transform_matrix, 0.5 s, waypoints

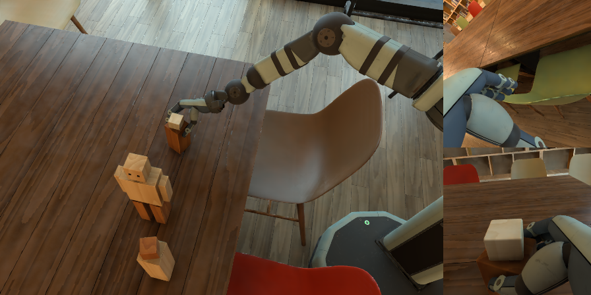R 507 -648 93, 76 27 -59, 37 -93 5, 45, tips 13 9 105, 17 66 105, 3 66 105, -10 66 102. L 599 347 316, 0 0 -100, -100 0 0, 81, tips 13 10 103, 18 -89 104, 3 -89 105, -11 -90 102. Camera 697 -112 901, -28 -44 -85, -85 53 1
right matrix: 0.533 0.367 0.762 0.507 0.252 -0.929 0.272 -0.648 0.808 0.047 -0.587 0.093; gripper: 0.045; thumb: 0.013 0.009 0.105; index: 0.017 0.066 0.105; middle: 0.003 0.066 0.105; ring: -0.010 0.066 0.102
left matrix: 0.000 -1.000 -0.002 0.599 -1.000 0.000 0.000 0.347 0.000 0.002 -1.000 0.316; gripper: 0.081; thumb: 0.013 0.010 0.103; index: 0.018 -0.089 0.104; middle: 0.003 -0.089 0.105; ring: -0.011 -0.090 0.102

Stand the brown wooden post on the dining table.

right matrix: 0.534 0.375 0.757 0.507 0.253 -0.926 0.281 -0.647 0.807 0.042 -0.590 0.095; gripper: 0.052; thumb: 0.013 0.005 0.105; index: 0.017 0.071 0.105; middle: 0.003 0.071 0.105; ring: -0.010 0.070 0.102
left matrix: 0.000 -1.000 -0.001 0.599 -1.000 0.000 0.000 0.347 0.000 0.001 -1.000 0.316
